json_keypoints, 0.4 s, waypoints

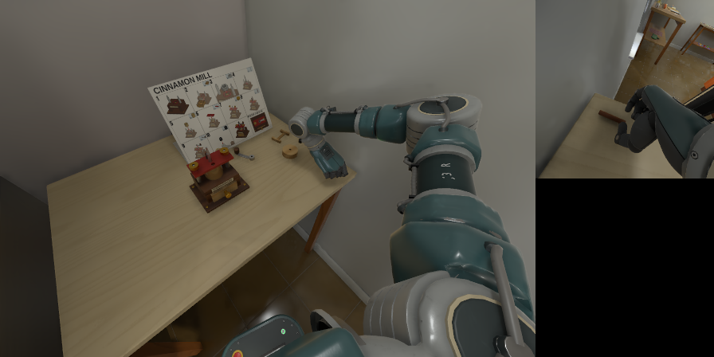R 464 -437 26, 8 -33 -94, -97 -23 0, 11, tips 18 28 106, 17 66 107, 6 43 74, -10 40 66, -22 39 60. Base. Camera 124 -35 554, 59 -25 -77, -40 -92 0
{"arm": {"points": [454.2, -396.8, 139.0, 479.0, -433.3, 26.3, 448.4, -440.6, 26.3], "thumb": [17.5, 28.1, 106.3], "index": [17.4, 66.0, 107.3], "middle": [6.5, 43.2, 74.4], "ring": [-9.8, 40.1, 65.8], "little": [-21.7, 39.2, 59.6]}, "base": [0.0, 0.0, 0.000]}

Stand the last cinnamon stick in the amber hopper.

{"arm": {"points": [452.8, -395.5, 108.4, 477.7, -432.0, -4.3, 447.0, -439.3, -4.3], "index": [17.1, 66.0, 107.2], "middle": [6.5, 43.2, 74.5], "ring": [-9.8, 39.9, 65.7], "little": [-21.5, 39.2, 59.6]}, "base": [-0.1, 0.1, 0.000]}
